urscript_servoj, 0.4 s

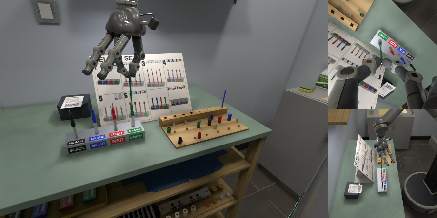R joints 44 50 59 91 -64 77 -106, 649 -43 252, -2 6 -100, -32 95 6, 0, tips 0 -14 176, 30 125 157, 0 9 177, -30 125 157. Torso joints 867. Camera 169 194 389, 69 -56 -46, -62 -79 3
servoj([0.7655, 0.8774, 1.0213, 1.5836, -1.1192, 1.3467, -1.8574])
rq_move(255)
set_thumb([0.000, -0.014, 0.176])
set_index([0.030, 0.125, 0.157])
set_middle([0.000, 0.009, 0.177])
set_ring([-0.030, 0.125, 0.157])
set_torso([0.867])

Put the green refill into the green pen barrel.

servoj([0.7627, 0.8860, 1.0150, 1.5870, -1.1223, 1.3336, -1.8493])
set_thumb([0.000, -0.003, 0.171])
set_middle([0.000, -0.008, 0.169])
